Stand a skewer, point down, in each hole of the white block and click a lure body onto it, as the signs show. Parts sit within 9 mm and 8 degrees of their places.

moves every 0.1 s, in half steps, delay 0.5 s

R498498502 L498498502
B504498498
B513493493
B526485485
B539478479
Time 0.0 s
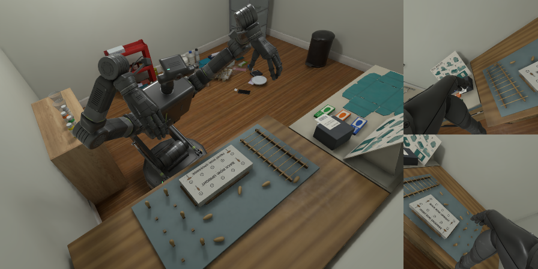C547 R447638392500600500572500430096t515488623i521606624m504606625r487607622l472604602e381650401 L550640461500600500428500570096t515512623i521394624m504394625r487393622l472396602e533646535

B548473474
B553469471
B553469470
R494494506 B549471473
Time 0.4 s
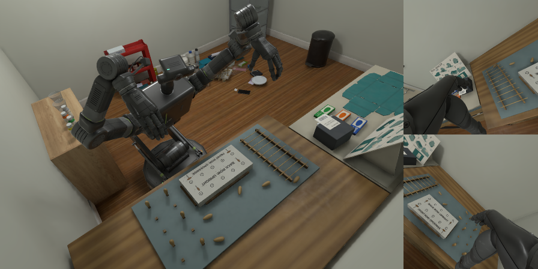C547 R445637387500600499570500429096t515488623i521606624m504606625r487607622l472604602e380650396 L550639455500600499430500571096t515512623i521394624m504394625r487393622l472396602e535646527

B543475476
B533481482
L501498508 B520489488
hold
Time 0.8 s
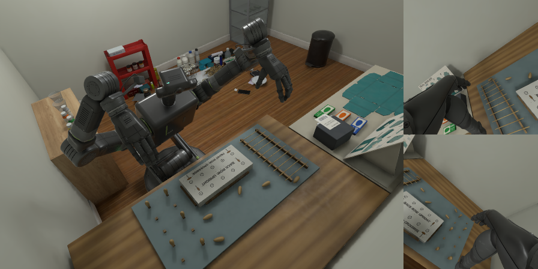C547 R441639359500600501564501424096t515488623i521606624m504606625r487607622l472604602e376650375 L551641418499600501435499576096t515512623i521394624m504394625r487393622l472396602e541646494

hold
hold
hold
hold
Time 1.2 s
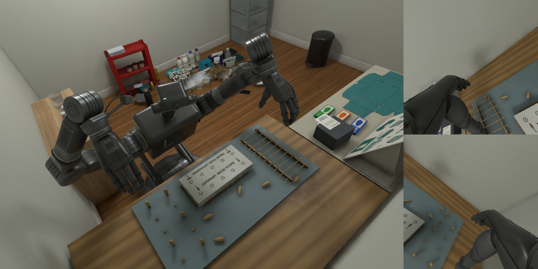C547 R436638342500600501560501420096t515488623i521606624m504606625r487607622l472604602e372650362 L548640394500600501440499580096t515512623i521394624m504394625r487393622l472396602e544645471

hold
hold
hold
hold
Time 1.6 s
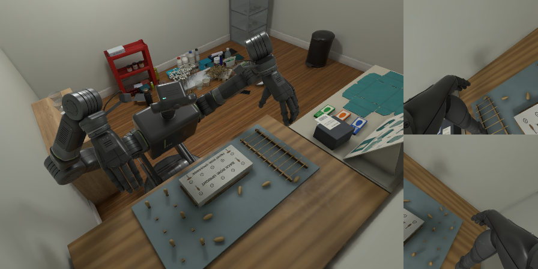C547 R435637344500600500560500420096t515488623i521606624m504606625r487607622l472604602e372650362 L548639396500600500440500580096t515512623i521394624m504394625r487393622l472396602e544645471

hold
hold
R498492504 L498492504
R496482506e498486504 L496480506e501496492
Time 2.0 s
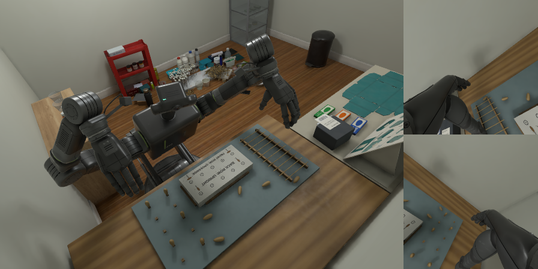C547 R436638343500600500560500420096t515488623i521606624m504606625r487607622l472604602e372650362 L549640395500600500440500580096t515512623i521394624m504394625r487393622l472396602e544645471

R495468510498500498500e496474504 L495468508498500498500e501488488
R495460510e494464504 L495458508e499476490
R496456506e498460504 L495454508e493466492
R498446504e502450506 L496446504e487458491
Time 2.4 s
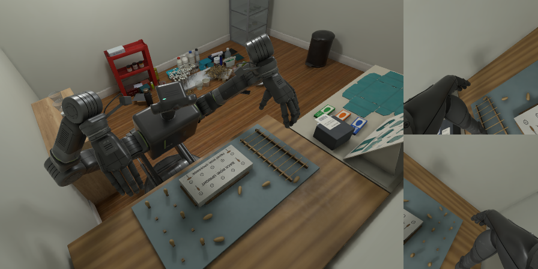C547 R436638343500600500560500420096t515488623i521606624m504606625r487607622l472604602e372650362 L549640395500600500440500580096t515512623i521394624m504394625r487393622l472396602e544645471

R500440502e507446508 L498440502e483454489
R500438502498500500500e505444510 L500440502e481452491
R500446502e499448510 L500446502e486454499
R500450502e497450510 L500452502e488456501
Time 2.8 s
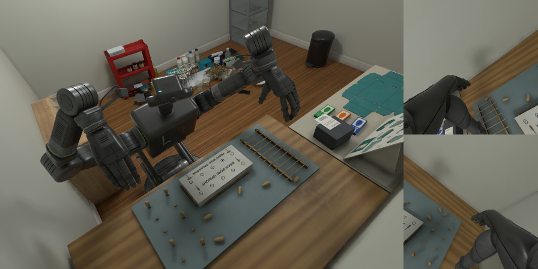C547 R435630344501600499560499420096t515488623i521606624m504606625r487607622l472604602e371643363 L547631397501600499440501580096t515512623i521394624m504394625r487393622l472396602e543640469

R500454502e497452510 L500452502e488456501
R500452502e497452510 L500452502e486456501
R500452502e497452510 L502452502498500500500e486456501
R500450502e501452510 L500452500e484456499
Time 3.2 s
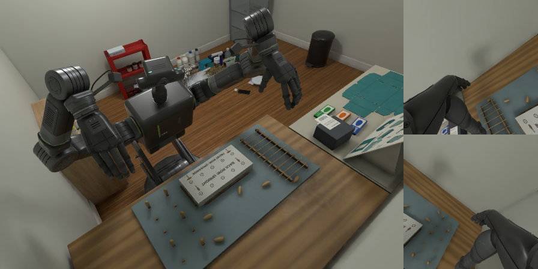C547 R434618345501600499560499420096t515488623i521606624m504606625r487607622l472604602e372631366 L547620397500600499440501580096t515512623i521394624m504394625r487393622l472396602e539630468

R500454502500500500500e501456510 L500456500e486458497
R502458502e499456508 L500458500e486460497
R502458500e499456508 L502458502e486458497
R500458500e499456508 L500456502e486458499
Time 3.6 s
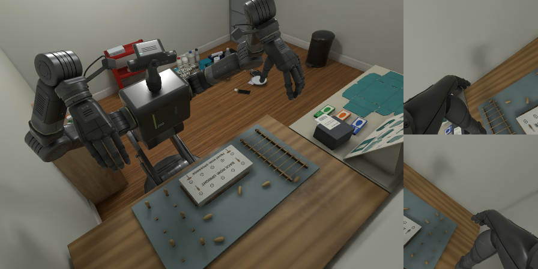C547 R434609344501600499560499420096t515488623i521606624m504606625r487607622l472604602e371621368 L547610397500600499440501580096t515512623i521394624m504394625r487393622l472396602e536621468

R500458502e498458506 L500460502e488460499
R500458502500500500500e498458506 L500460502e488460497
R502456502e501456508 L502458502e486458495
R502458502e503458508 L502458502502500500500e484458495
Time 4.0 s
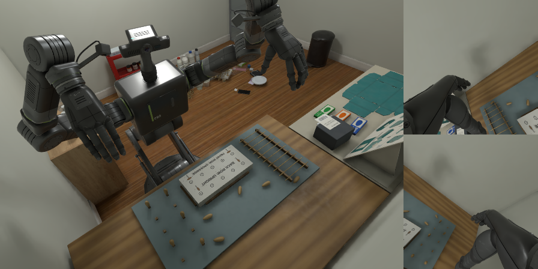C547 R435600344501600499560499420096t515488623i521606624m504606625r487607622l472604602e371612370 L548602396500600499440501580096t515512623i521394624m504394625r487393622l472396602e533612468

R502458502e502458506 L500458500e484458495
R500456500e502456506 L500456500e486458495
R500454500500500500500e502454506 L502456500e488460495
R502456500e502456506 L502458502e487460493
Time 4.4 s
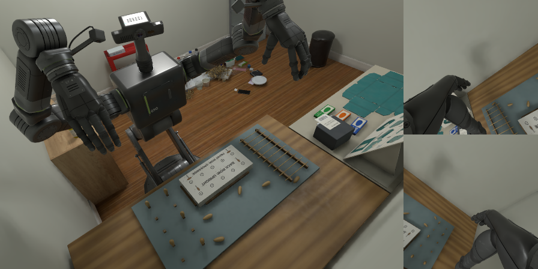C547 R435592344500600499560499420096t515488623i521606624m504606625r487607622l472604602e371603371 L548593396500600499440501580096t515512623i521394624m504394625r487393622l472396602e531604468

R502460502e502460504 L502462502e489464493
R502468500e500466500 L502468500e496472494
R502478500e498474498 L502478500500500500500e500482494
R502488500500500500500e500486498 Le501492492
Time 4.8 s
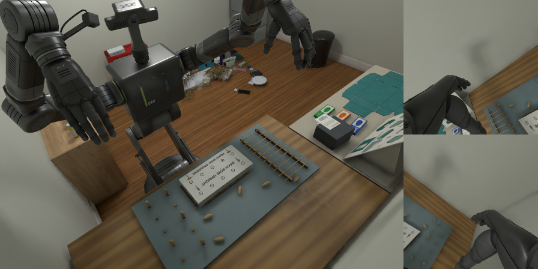C547 R435583343500600500560500420096t515488623i521606624m504606625r487607622l472604602e371594373 L548585396500600500440500580096t515512623i521394624m504394625r487393622l472396602e528595467

Re502498498
hold
hold
hold
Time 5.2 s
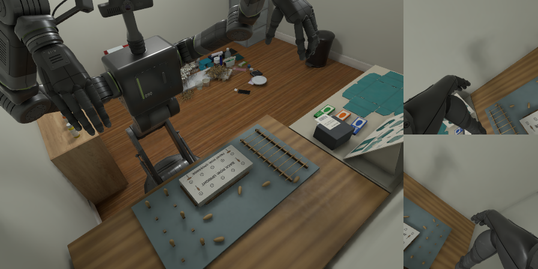C547 R436577343500600500560500420096t515488623i521606624m504606625r487607622l472604602e371587373 L548579395500600500440500580096t515512623i521394624m504394625r487393622l472396602e526589465

hold
Li499500500m500508500r500503501
Li497500500m500530494r500525500l501510505
Li495500500m501553474r501555484l504540505
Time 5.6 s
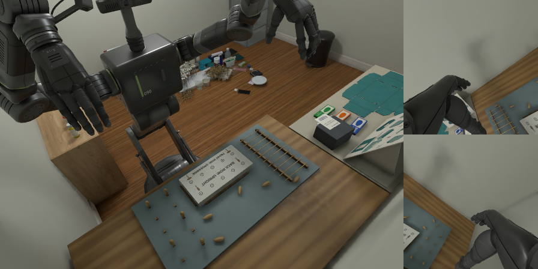C547 R436577342500600500560500420096t515488623i521606624m504606625r487607622l472604602e371587373 L549579395500600500440500580096t515512623i521394624m504394625r487393622l472396602e527590465

Li495500500m502551453r502559458l507562483
Lm502530457r502538446l506552457
Lm501509475r501512462l503524456
Ll500502473
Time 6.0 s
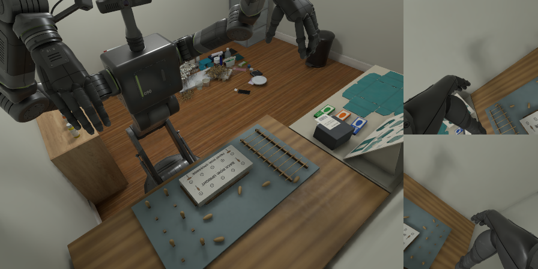C547 R436577343500600500560500420096t515488623i521606624m504606625r487607622l472604602e371587373 L549579395500600500440500580096t515512623i520394624m504406625r487401623l472398603e527589465

Ll500499493
Lr501500499l501500498
Rm500497500 Ll501500498
Ri498500500m500480498r500487501l500497502
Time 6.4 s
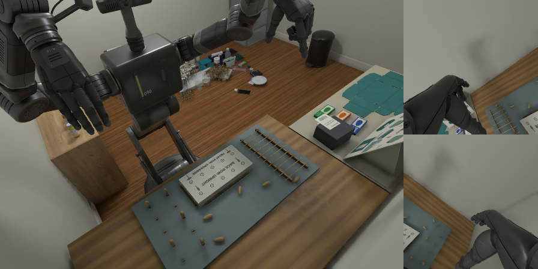C547 R436577343500600500560500420096t515488623i521606624m504606625r487607622l472604602e371587373 L549579395500600500440500580072t515512623i515395624m506456576r490460570l479462570e527589465

Ri496500500m500453483r500460494l502476507
Ri495500500m502444459r502439468l506444494
Rm503461454r503450451l507439465
Ri498500500m502485467r502476453l504462454
Rr501496474l501491465
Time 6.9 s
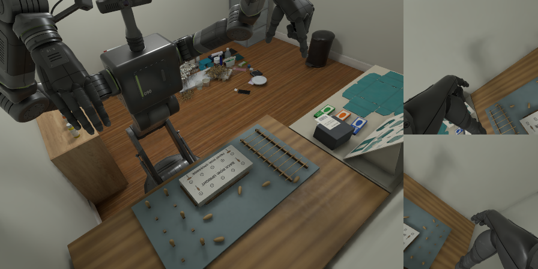C547 R436577343500600500560500420096t515488623i521606624m504600625r487604622l472604603e371587373 L549579395500600500440500580072t515512623i515395624m506456575r490460566l479461560e527589465

Rr500500491l500501488
Rr500500498l500501496
R504508506500498500500t500504501i500496501l501501497 L502510502t500496501i500510502
R515530515496492498500t500510501i500490501e478514496 L506538498502500502500t500490501i500516501
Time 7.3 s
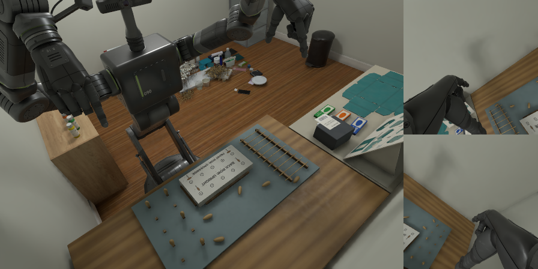C547 R436577343500600500560500420071t515488623i516604624m506544578r490540576l479537575e371587373 L549579395500600500440500580072t515512623i515395624m506456575r491460566l479461560e527589465

R530558522492484497500t500511501i500488501e467530488 L512572493t500489501i500516497
R542578527490478495500t500511500i500487496e467544482 L515598489502500504500t500488500i500512491
R548588530490476495500t500511495i500487488 L519608489502500504500t500489495i501511483
R549592532489474493500t500512488i501487483 L519612489504500504500t500488488i501510486
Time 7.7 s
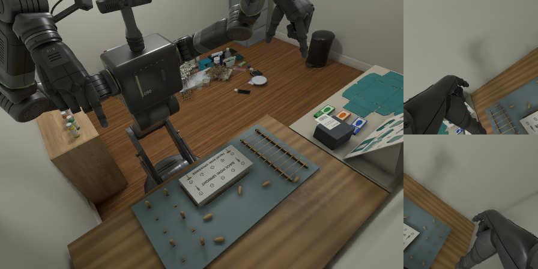C547 R436577343500600500561500420071t515489623i515604624m506544574r490540567l478539561e371587372 L549579395500600500440500580070t515511623i515397624m506456575r491460566l479461560e527590465

R547592535487474493500t501512483i501489487 L517612489504500504500t500488483i501510492
R547590533487474493500t501509487i501490494 L515610489504500504500t500491487i501510498
R547590533487474493500t501510493i500497499 L517610489t501489493
R548592530489474493500t499503498i500496500 L517612489502500502500t501490498i500505500
